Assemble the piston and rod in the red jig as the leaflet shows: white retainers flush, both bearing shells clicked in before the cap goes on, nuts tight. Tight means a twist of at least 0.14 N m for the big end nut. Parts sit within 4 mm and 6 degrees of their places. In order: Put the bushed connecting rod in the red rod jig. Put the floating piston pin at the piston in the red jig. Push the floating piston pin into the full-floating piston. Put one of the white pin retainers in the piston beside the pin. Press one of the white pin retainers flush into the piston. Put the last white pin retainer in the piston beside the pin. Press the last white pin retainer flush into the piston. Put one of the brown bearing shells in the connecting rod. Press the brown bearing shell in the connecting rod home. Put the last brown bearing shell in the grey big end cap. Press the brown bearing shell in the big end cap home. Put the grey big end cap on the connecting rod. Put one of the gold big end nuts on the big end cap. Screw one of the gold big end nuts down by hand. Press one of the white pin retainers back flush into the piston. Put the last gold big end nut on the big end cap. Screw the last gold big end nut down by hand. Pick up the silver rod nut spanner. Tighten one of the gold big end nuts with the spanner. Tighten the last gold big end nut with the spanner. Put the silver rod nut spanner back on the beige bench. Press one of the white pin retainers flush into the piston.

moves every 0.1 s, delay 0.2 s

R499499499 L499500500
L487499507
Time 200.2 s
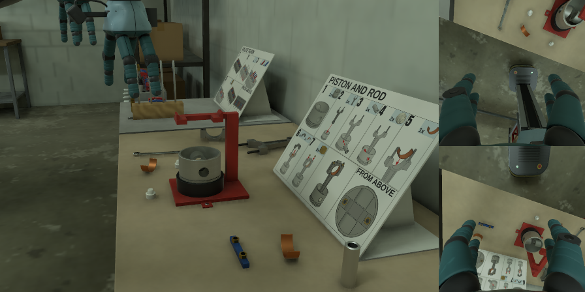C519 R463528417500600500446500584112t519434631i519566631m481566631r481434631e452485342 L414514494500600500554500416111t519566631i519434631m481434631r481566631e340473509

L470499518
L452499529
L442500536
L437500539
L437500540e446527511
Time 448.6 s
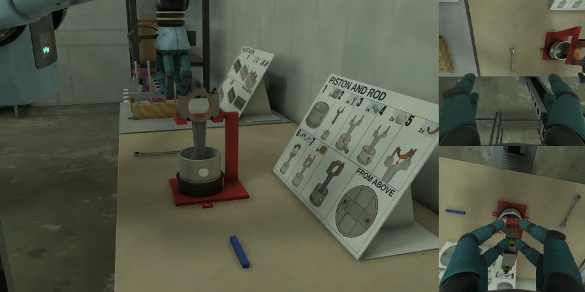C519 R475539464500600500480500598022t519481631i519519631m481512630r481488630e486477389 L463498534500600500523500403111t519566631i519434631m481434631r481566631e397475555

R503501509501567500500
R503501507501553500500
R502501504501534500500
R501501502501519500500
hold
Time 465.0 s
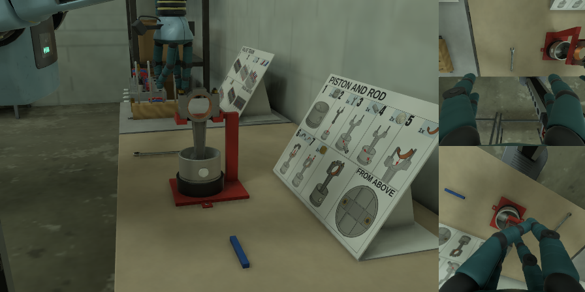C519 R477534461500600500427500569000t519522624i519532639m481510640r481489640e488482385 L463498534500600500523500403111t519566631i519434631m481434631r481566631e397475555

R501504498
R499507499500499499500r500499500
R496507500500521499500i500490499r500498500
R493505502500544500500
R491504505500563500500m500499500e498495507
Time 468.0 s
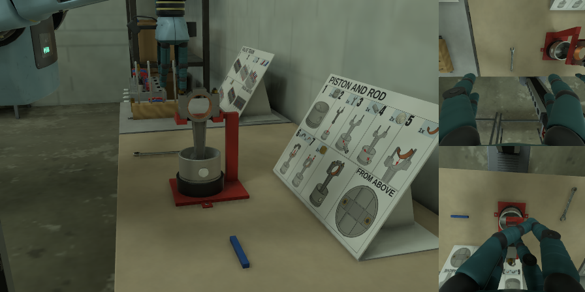C519 R476534462500600500452500588000t519523623i519532639m481510640r481488640e488482386 L463498534500600500523500403111t519566631i519434631m481434631r481566631e397475555

R506500494500446500500
R503500496
R501500498500486499500
Ri500490499
hold
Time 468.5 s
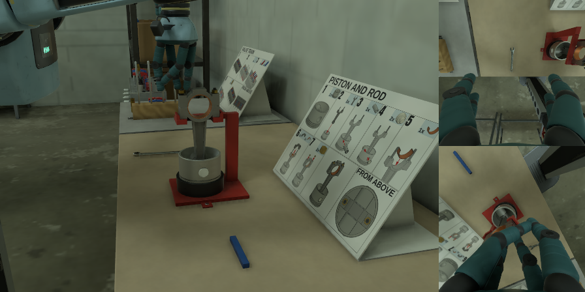C519 R478534460500600500405500532000t519523623i519532639m481510640r481488640e489484384 L463498534500600500523500403111t519566631i519434631m481434631r481566631e397475555

hold
R499504498t500506496i500490499
R498507498500504500500
R496508500500523500500
R493505502500545500500e499497504
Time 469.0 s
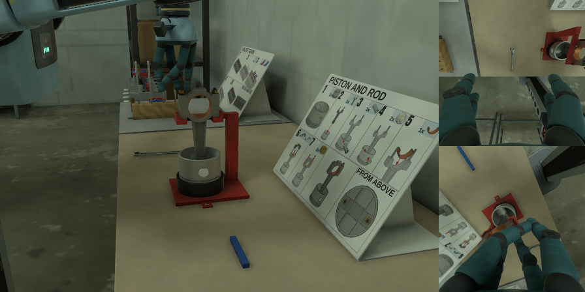C519 R478535460501600500404501528000t519523623i519532639m481510640r481488640e489485384 L463498534500600500523500403111t519566631i519434631m481434631r481566631e397475555

R491503505500563500500t500505495e498494507
R491501507500572500500i500489500m500497499e497491509
R493500509500575500500m500496499e496490511
R495500510500576500500m500495499e496490511
R497500510501576500500m500495499e496491511
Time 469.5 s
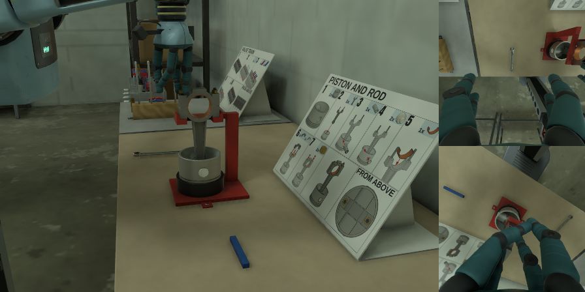C519 R476537462500600499440501580000t519523623i519532639m481513640r481486640e488484386 L463498534500600500523500403111t519566631i519434631m481434631r481566631e397475555

R499500510501576500500i500490499e496492511
R501500510501576500500m500494499r500502499e496493510
R504500510501577500500e495491511
R506500508500577500500i500490499r500503499
R507499506500573500500m500493499r500506498
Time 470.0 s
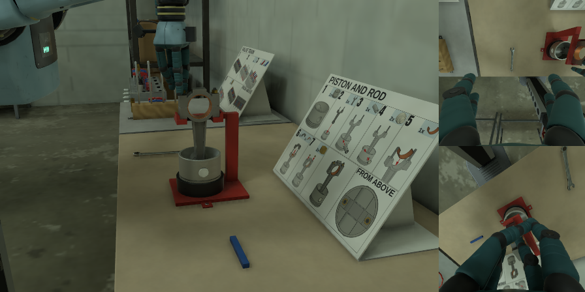C519 R475537466500600499536501593000t519523623i519532639m481513640r481486640e487480390 L463498534500600500523500403111t519566631i519434631m481434631r481566631e397475555

R506499503501554500500r500508498
R504499501501532500500t500506496m500495499r500509498
R501496499m500492498r500508498
R499492498500501500500m500491498r500508498
R496492496500479499500r500509498
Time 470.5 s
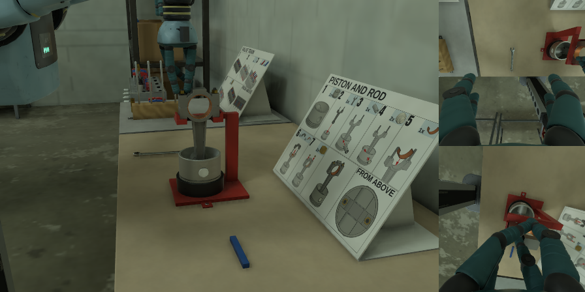C519 R478537469499600500590501543000t519523623i519532639m481512640r481486640e485477393 L463498534500600500523500403111t519566631i519434631m481434631r481566631e397475555

R493494494500456499500t500505495m500493498e501502498
R491498492500438500500m500494498r500503500e503506495
R492499490500428500500i500489500m500499500r500498501e504508493
R494499488500425500500m500503501e504508493
R496500487500424500500m500504501e504508492
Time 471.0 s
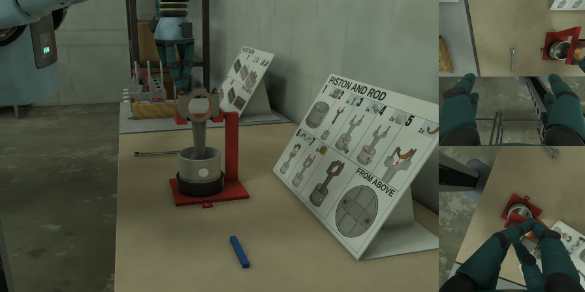C519 R476535467500600500565500576000t519523623i519532639m481506639r481492639e486477392 L463498534500600500523500403111t519566631i519434631m481434631r481566631e397475555

R498500487500424500500r500499500
R500500487500424500500m500503500
R503499488499423500500
R505499488499423500500i500490499m500502500e503509493
R507500490499423500500m500502500e503509492
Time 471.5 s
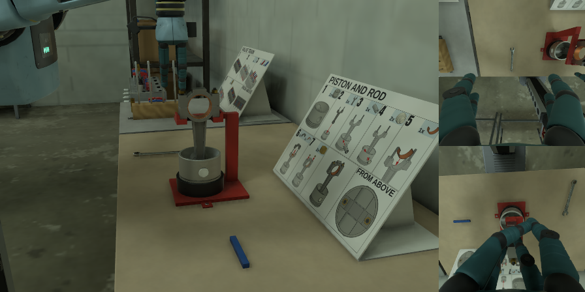C519 R475535463500600500470500595000t519523623i519532639m481510640r481490639e488481388 L463498534500600500523500403111t519566631i519434631m481434631r481566631e397475555

R508500491500427500500t500506496e502507494
R506500494500446500500i500490499
R503500496
R501504498
R499507499500499500500t500505495
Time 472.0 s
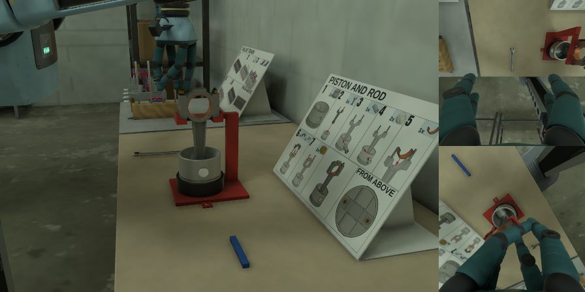C519 R478535460500600500406500534000t519523623i519532639m481512640r481490639e489484384 L463498534500600500523500403111t519566631i519434631m481434631r481566631e397475555

R496507500500521500500i500489500
R493505502500544500500r500502500
R491504505500563500500r500502500
R491502507500572500500r500502500e497492511
R492501509500575500500m500499500r500503500
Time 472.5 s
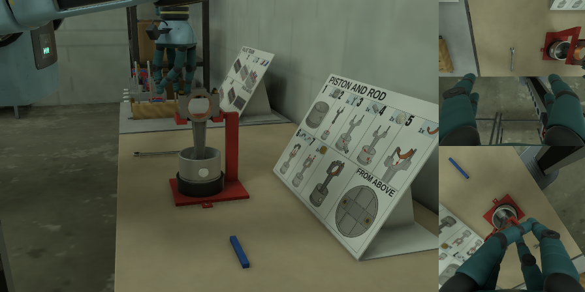C519 R477536460500600500414500551000t519523623i519533639m481514640r481487640e489485385 L463498534500600500523500403111t519566631i519434631m481434631r481566631e397475555

R494500510500576500500r500504499
R496500510500576500500r500504499
R499500510501577500500i500490499m500498499r500503500e496491511
R501500510501577500500r500506499e496491510
R504499510500577500500t500506496r500507499e495489510
